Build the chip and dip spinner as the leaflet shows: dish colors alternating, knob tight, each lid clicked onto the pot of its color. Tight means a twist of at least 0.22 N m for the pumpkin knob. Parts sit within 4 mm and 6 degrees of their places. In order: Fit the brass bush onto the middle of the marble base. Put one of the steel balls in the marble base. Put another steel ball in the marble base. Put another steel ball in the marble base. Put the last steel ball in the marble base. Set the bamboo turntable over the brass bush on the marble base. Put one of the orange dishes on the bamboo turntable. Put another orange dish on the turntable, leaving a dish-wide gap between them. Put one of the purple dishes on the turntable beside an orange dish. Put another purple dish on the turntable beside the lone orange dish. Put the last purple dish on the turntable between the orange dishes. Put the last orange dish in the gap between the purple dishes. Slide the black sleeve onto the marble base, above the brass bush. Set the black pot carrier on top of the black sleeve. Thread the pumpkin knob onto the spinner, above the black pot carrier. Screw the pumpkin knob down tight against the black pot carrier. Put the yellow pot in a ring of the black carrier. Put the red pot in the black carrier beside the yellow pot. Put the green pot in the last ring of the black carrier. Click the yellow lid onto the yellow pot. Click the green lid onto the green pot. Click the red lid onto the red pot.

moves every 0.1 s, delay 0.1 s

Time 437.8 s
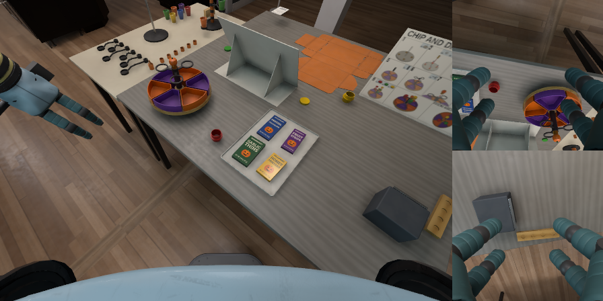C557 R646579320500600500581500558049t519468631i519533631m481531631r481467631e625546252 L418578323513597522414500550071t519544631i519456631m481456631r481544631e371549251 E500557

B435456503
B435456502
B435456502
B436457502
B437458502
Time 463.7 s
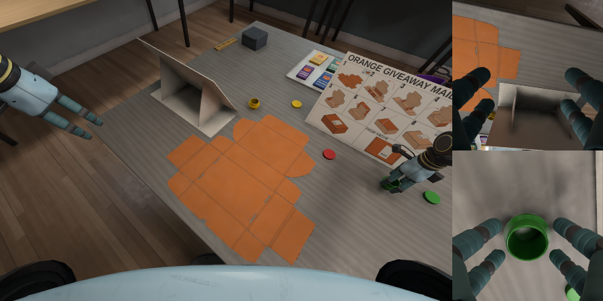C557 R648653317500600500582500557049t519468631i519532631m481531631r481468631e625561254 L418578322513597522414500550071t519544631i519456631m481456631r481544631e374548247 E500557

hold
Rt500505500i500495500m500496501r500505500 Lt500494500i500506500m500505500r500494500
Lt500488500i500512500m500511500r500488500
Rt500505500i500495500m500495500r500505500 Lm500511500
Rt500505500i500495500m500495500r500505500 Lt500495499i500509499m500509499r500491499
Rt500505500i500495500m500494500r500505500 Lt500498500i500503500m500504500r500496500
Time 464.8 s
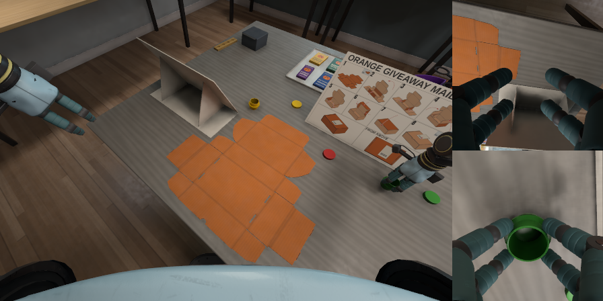C557 R648653317500600500582500557026t519479631i519521631m481521631r481478631e625561254 L418578322513597522414500550029t519524630i519479629m481478629r481521629e374548247 E500557

Rt500501500i500498500m500499500r500501500
Rt500507497i500489496m500489496r500510496 Lm500498500
Rt500514495i500480492m500481492r500519493
Rt500518493i500474488m500474488r500526489
hold
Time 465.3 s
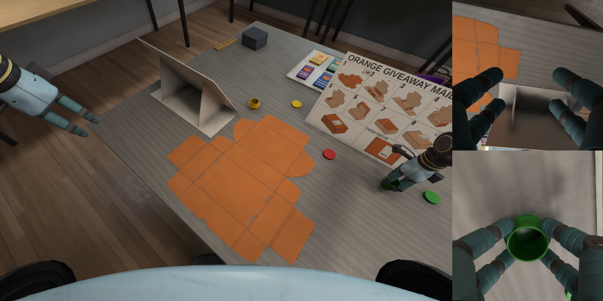C557 R648653317500600500582500557021t519482631i519519631m481519631r481481631e625561254 L418578322513597522414500550047t519532631i519468631m481468631r481532631e374548247 E500557

Rr500523490
Rm500477490
hold
R500498499 L500502499
R500487499 L494512502498501501500
R499472500 L487526505496501503500
R494454501 L479543509494502504500
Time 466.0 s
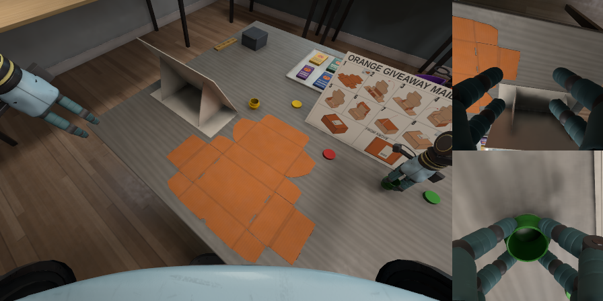C557 R648651317500600500582500557019t519483631i519518631m481518631r481482631e625560253 L417580323513597521414500551047t519532631i519468631m481468631r481532631e374548246 E500557

R487441504 L472555512492503505500
R476433508 L468564514491503506500
R466429512 L466568516490504507500
R459428514 L467568515491504507500
R457428515 L469564514491504507500
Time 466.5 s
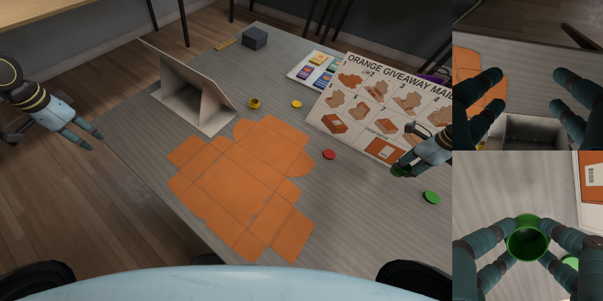C557 R640627321500600501582499557019t519483631i519518631m481518631r481482631e628552247 L405603328507599509416501554047t519532631i519468631m481468631r481532631e375554251 E500557

R456428515 L474554511493503507500
R456428515 L480542508495502506500
R456428515 L487526505
R456428515 L494514502499500503500
R457430514e492497535
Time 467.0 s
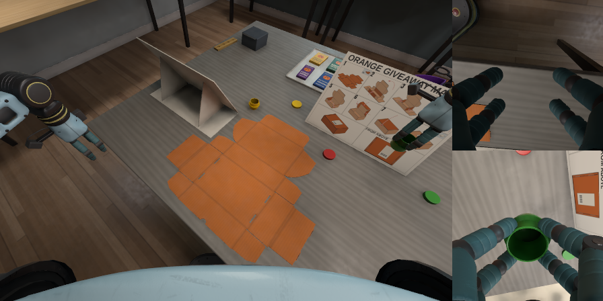C557 R622599327500600501582499557019t519483631i519518631m481518631r481482631e628550248 L396621332501600500418501557047t519532631i519468631m481468631r481532631e378564257 E500557

R459433513e490495538
R465443511e489494536 L501499499
R473455508e488495532
R483472505e490496523
Re494497514
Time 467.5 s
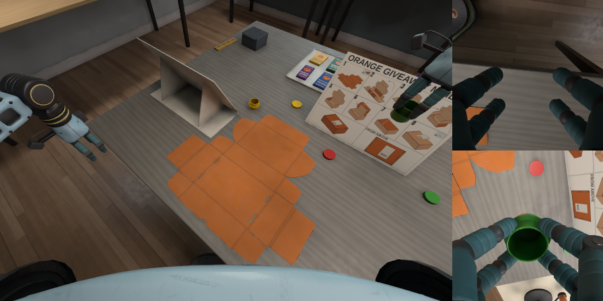C557 R608575332500600501582499557019t519483631i519518631m481518631r481482631e625548260 L396622333500600500418500557047t519532631i519468631m481468631r481532631e379564257 E500557

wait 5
L501499499
L502499499
hold
hold
L501499499
hold
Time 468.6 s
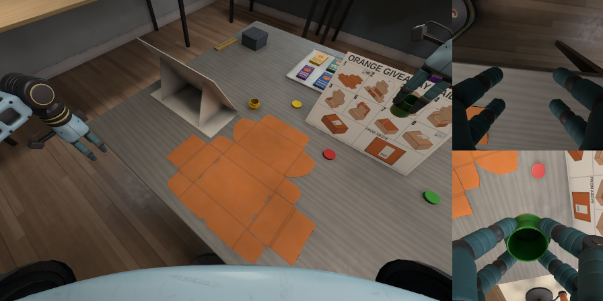C557 R606573332500600500582500557019t519483631i519518631m481518631r481482631e623547263 L396622333500600500418500557047t519532631i519468631m481468631r481532631e379564257 E500557

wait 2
B500503498
B500508496
R500499499 B500513494
B500517492
B500521489
B500525487
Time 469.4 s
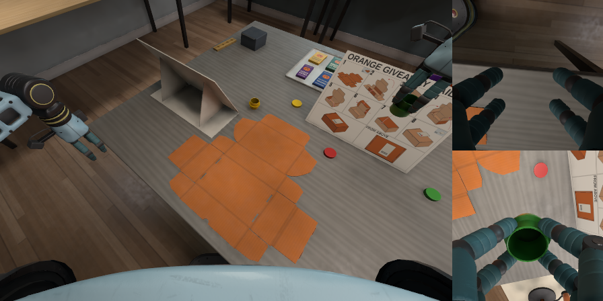C557 R605573333500600501582500557019t519483631i519518631m481518631r481482631e622547264 L395622333499600500418500557047t519532631i519468631m481468631r481532631e377564258 E500557

B500529485
B501533483
B501536481
B500540480
Ri501477490m501478490r501523489 B500544478
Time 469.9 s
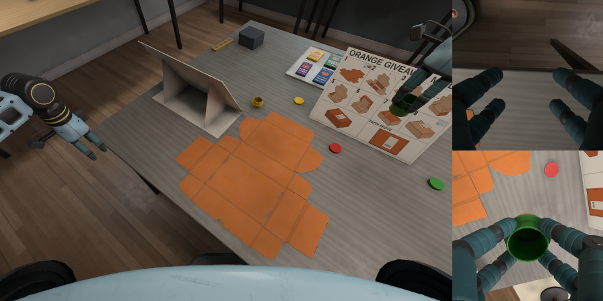C557 R605573333500600500582500557019t519483631i519518631m481518631r481482631e622547264 L395622333500600500418500557047t519532631i519468631m481468631r481532631e378565259 E500557

B501548476
B501550474
B501553472
B501557471
B501560469
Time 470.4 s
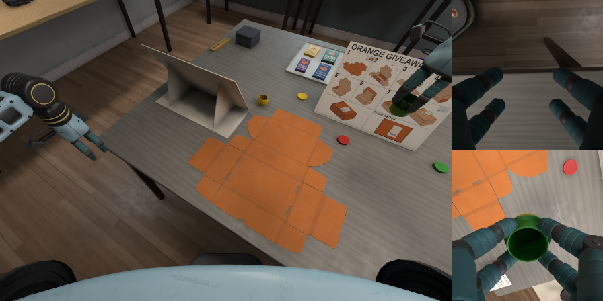C557 R606573333500600500582500557019t519483631i519518631m481518631r481482631e622547264 L395622333500600500418500557047t519532631i519468631m481468631r481532631e378565259 E500557

B501562468
B501564467
B501567466
B502569465
B502571464
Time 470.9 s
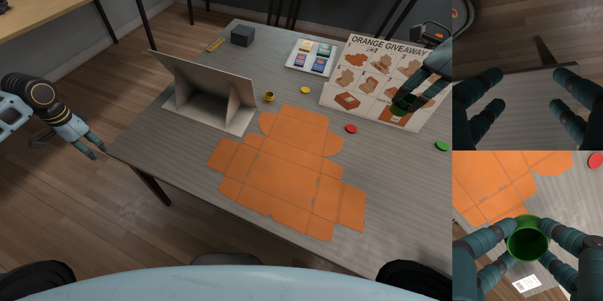C557 R605573333500600500582500557019t519483631i519518631m481518631r481482631e622547264 L395622333500600500418500557047t519532631i519468631m481468631r481532631e378565259 E500557

B502572463
B502573462
B502574461
B502576461
B502576461
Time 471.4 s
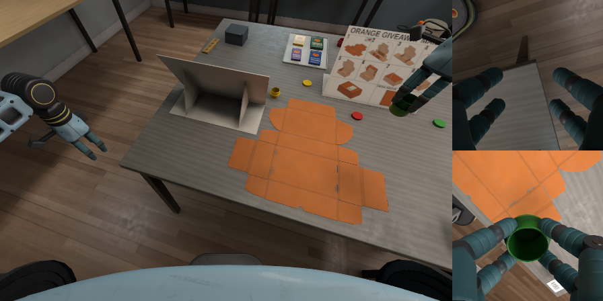C557 R606573333500600500582500557019t519483631i519518631m481518631r481482631e622547264 L395622334500600500418500557047t519532631i519468631m481468631r481532631e378565259 E500557

B502576461
B502576461
B502577461
B502576461
B502575461
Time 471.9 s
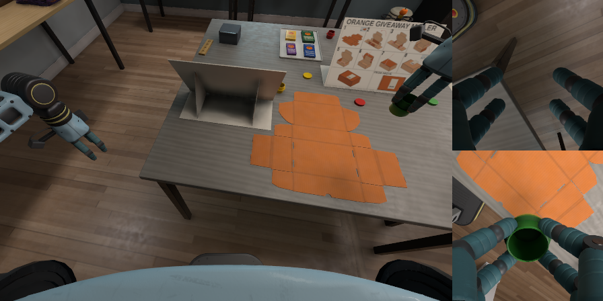C557 R606573333500600500582500557019t519483631i519518631m481518631r481482631e622547264 L395622334500600500418500557047t519532631i519468631m481468631r481532631e378565259 E500557

B502575462
B501574462
B501572463
B502570463
B502569465
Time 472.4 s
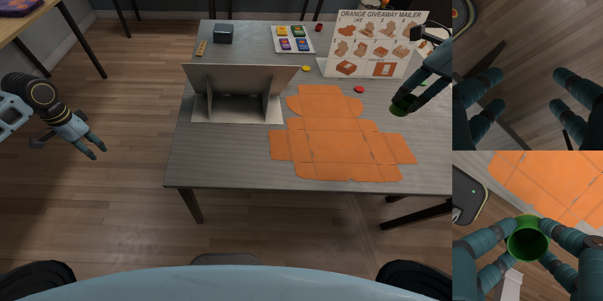C557 R606573333500600500582500557019t519483631i519518631m481518631r481482631e623547264 L396622334500600500418500557047t519532631i519468631m481468631r481532631e378565259 E500557

B501567466
B501565467
Rt499515493i501477490m501478490r501523489 B501563467
Ri501477490m501478490r501523489 B501560469
Ri501477490m501478490r501523489 B501557471
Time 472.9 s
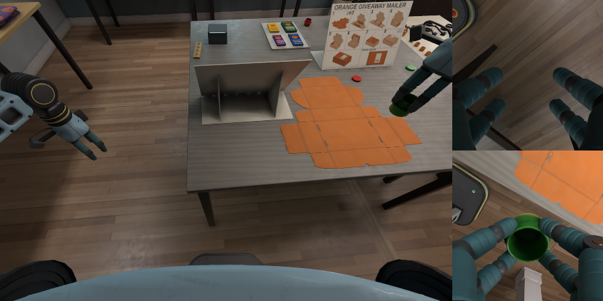C557 R606573333500600500582500557019t519483630i519518631m481518631r481482631e623547264 L396622334500600500418500557047t519532631i519468631m481468631r481532631e378565259 E500557

Rt499515494i501477490m501477490r501523490 B501554472
Ri501477490m501477490r501523490 B501551473
Ri501477490m501477490r501523490 B501548475
Ri501477490m501477490r501523490 B501545478
Ri501477490m501477490r501523490 B500541480
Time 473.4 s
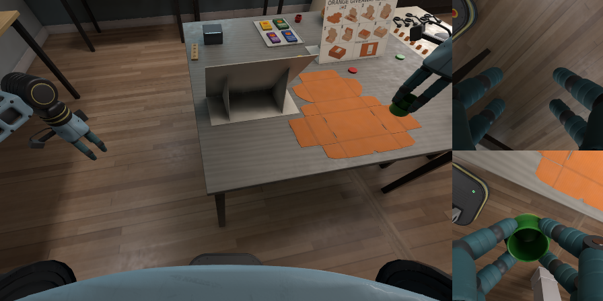C557 R606573333500600500582500557019t519483630i519518631m481518631r481482630e623547264 L396622333500600500418500557047t519532631i519468631m481468631r481532631e378565259 E500557

Ri501477490m501477490r501523490 B500537481
Ri501477490m501477490r501523490 B500533483
Ri501477490m501477490r501523490 B500529485
Ri501477490m501477490r501523490 B500525487
Ri501477490m501477490r501523490 B500521489
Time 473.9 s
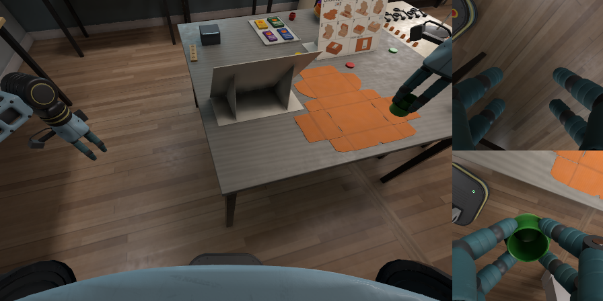C557 R606573333500600500582500557019t519483630i519518631m481518631r481482630e623547264 L396622333500600500418500557047t519532631i519468631m481468631r481532631e379565259 E500557

Ri501477490m501477490r501523490 B500517491
Ri501477490m501477490r501523490 B500513493
Ri501477490m501477490r501523490 B500509495
Ri501477490m501477490r501523490
Ri501477490m501477490r501523490
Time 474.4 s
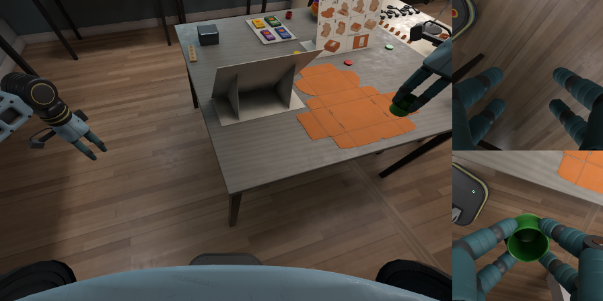C557 R606573333500600500582500557019t519483630i519518631m481518631r481482630e623547264 L396622333500600500418500557047t519532631i519468631m481468631r481532631e379565259 E500557

Ri501477490m501477490r501523490
Ri501477490m501477490r501523490
Ri501477490m501477490r501523490
Ri501477490m501477490r501523490
Ri501477490m501477490r501523490
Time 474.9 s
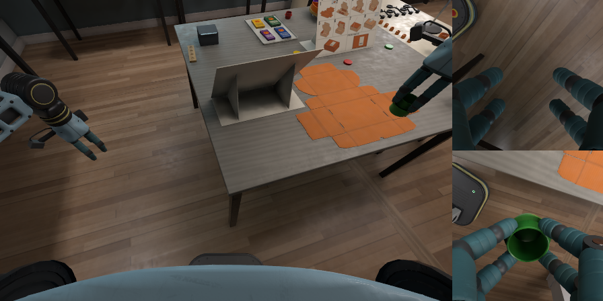C557 R606573333500600500582500557019t519483630i519518631m481518631r481482630e622547264 L395622333500600500418500557047t519532631i519468631m481468631r481532631e378565259 E500557

Ri501477490m501477490r501523490
Ri501477490m501477490r501523490
Ri501477490m501477490r501523490
Ri501477490m501477490r501523490
Ri501477490m501477490r501523490
Ri501477490m501477490r501523490
Ri501477490m501477490r501523490
Ri501477490m501477490r501523490
Ri501477490m501477490r501523490 B501503497
Ri501477490m501477490r501523490 B502507493
Ri501477490m501477490r501523490 B503511488
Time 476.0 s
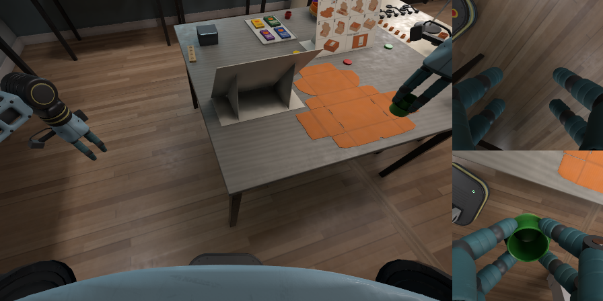C557 R605573333500600500582500557019t519483630i519518631m481518631r481482630e622547264 L395622333499600500418500557047t519532631i519468631m481468631r481532631e378565258 E500557

Ri501477490m501477490r501523490 B504516483
Ri501477490m501477490r501523490 B506520478
Ri501477490m501477490r501523490 B508525473
Ri501477490m501477490r501523490 B509529469
Ri501477490m501477490r501523490 B510533465
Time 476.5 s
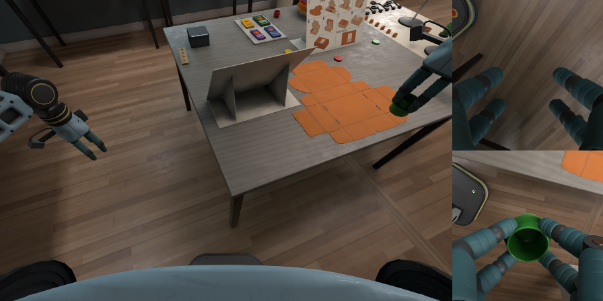C557 R605573333500600500582500557019t519483630i519518631m481518631r481482630e623547265 L395622334500600500418500557047t519532631i519468631m481468631r481532631e379565257 E500557

Ri502477490m501477490r501523490 B511536461
Ri502477490m501477490r501523490 B513540456
Ri502477490m502477490r501523490 B514544452
Ri502477490m502477490r501523490 B515548448
Ri502477490m502477490r501523490 B517552445
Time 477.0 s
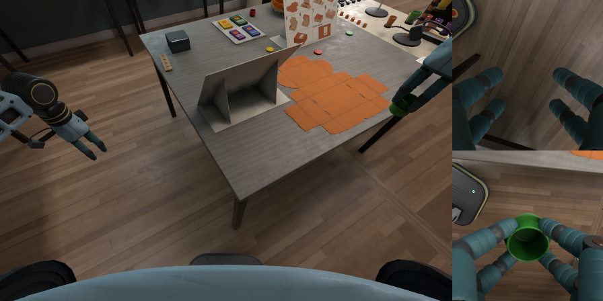C557 R605573333500600500582500557019t519483630i519518631m481518631r481482630e624547266 L395622334500600500418500557047t519532631i519468631m481468631r481532631e379565256 E500557

Ri502477490m502477490r502523490 B518555441
Ri502477490m502477490r502523490 B519557438
Ri502477490m502477490r502523490 B520559435
Ri502477490m502477490r502523490 B522562432
Ri502477490m502477490r502523490 B522565429
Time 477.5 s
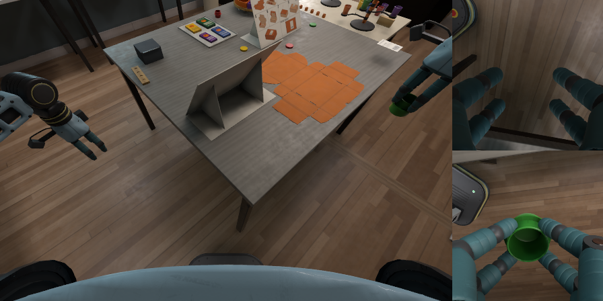C557 R606573333500600501582500557019t519483630i519518631m481518631r481482630e624547267 L395622334500600500418500557047t519532631i519468631m481468631r481532631e380565255 E500557

Ri502477490m502477490r502523490 B523567427
Ri502477490m502477490r502523490 B524569426
Ri502477490m502477490r502523490 B525571424
Ri502477490m502477490r502523490 B525572422
Ri502477490m502477490r502523490 B526573420
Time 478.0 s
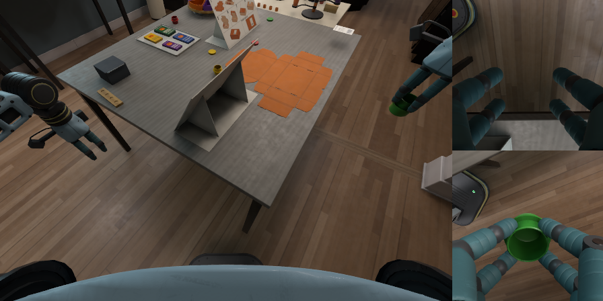C557 R606573334500600501582500557019t519483630i519518631m481518631r481482630e625547267 L395622334500600500418500557047t519532631i519468631m481468631r481532631e381565255 E500557

Ri502477490m502477490r502523490 B526573419
Ri502477490m502477490r502523490 B526574418
Ri502477490m502477490r502523490 B526575418
Ri502477490m502477490r502523490 B527575418
Ri502477490m502477490r502523490 B527575419
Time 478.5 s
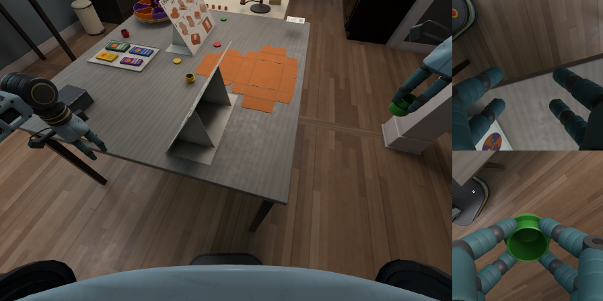C557 R606573334500600501582500557019t519483630i519518631m481518631r481482630e625547267 L395622334500600500418500557047t519532631i519468631m481468631r481532631e381565255 E500557

Ri502477490m502477490r502523490 B526574419
Ri502477490m502477490r502523490 B526574420
Ri502477490m502477489r502523490 B526573420
Ri502477490m502477489r502523490 B525572422
Ri502477490m502477489r502523490 B525570423
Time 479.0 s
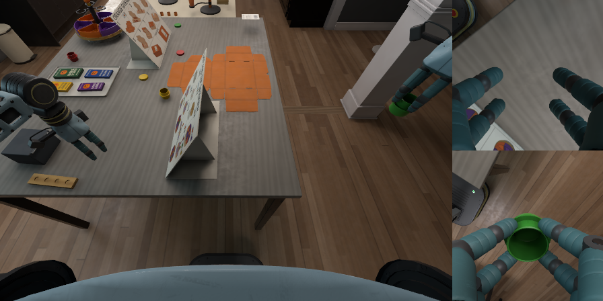C557 R606573333500600501582500557019t519483630i519518631m481518631r481482630e625547267 L395622334500600500418500557047t519532631i519468631m481468631r481532631e381565255 E500557

Ri502477490m502477490r502523490 B524568425
Rt499514495i502477490m502477489r502523490 B523566427
Ri502477490m502477489r502523490 B522565430
Ri502477490m502477489r502523490 B521563432
Ri502477490m502477489r502523490 B520560435
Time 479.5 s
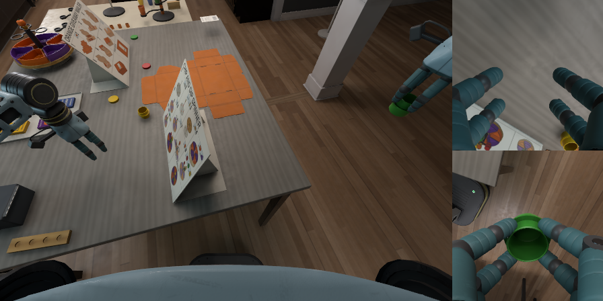C557 R606573333500600500582500557019t519483630i519518631m481518631r481482630e625547266 L395622334500600500418500557047t519532631i519468631m481468631r481532631e381565255 E500557

Rt499515494i502477490m502477489r502523490 B519557438
Ri502477490m502477489r502523490 B518554442
Ri502477490m502477489r502523490 B517551445
Ri502477490m502477490r502523490 B516547449
Ri502477490m502477490r502523490 B514544452
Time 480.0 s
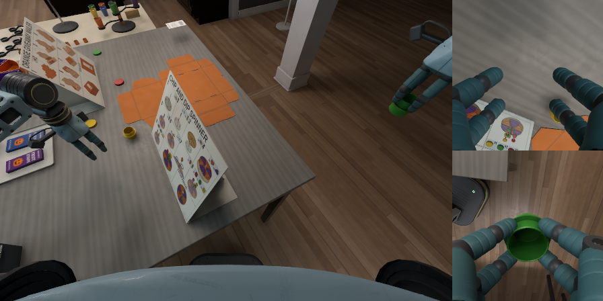C557 R606573333500600500582500557019t519483630i519518631m481518631r481482630e624547266 L396622333500600500418500557047t519532631i519468631m481468631r481532631e380565256 E500557

Ri502477490m502477489r502523490 B513540456
Ri502477490m502477489r502523490 B511536460
Ri502477490m502477489r502523490 B510532465
Ri502477490m502477489r502523490 B509529470
Ri502477490m502477489r502523490 B508525474
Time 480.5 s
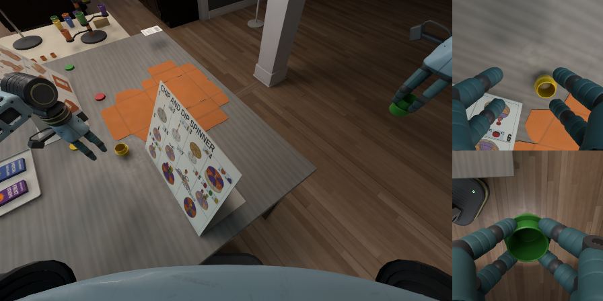C557 R606573333500600500582500557019t519483630i519518631m481518631r481482630e624547265 L396622333500600500418500557047t519532631i519468631m481468631r481532631e380565257 E500557

Ri502477490m502477489r502523490 B506520478
Ri502477490m502477489r502523490 B504515483
Ri502477490m502477489r502523490 B503511488
Ri502477490m502477489r502523490 B502507493
Ri502477490m502477489r502523490
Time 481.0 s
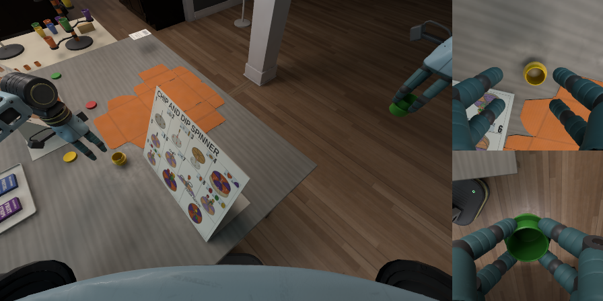C557 R606573333500600500582500557019t519483630i519518631m481518631r481482630e623547264 L396622333500600500418500557047t519532631i519468631m481468631r481532631e379565258 E500557

Ri502477490m502477489r502523490
Ri502477490m502477489r502523490
Ri502477490m502477489r502523490
Ri502477490m502477489r502523490
Ri502477490m502477489r502523490
Ri502477490m502477489r502523490
Ri502477490m502477489r502523490
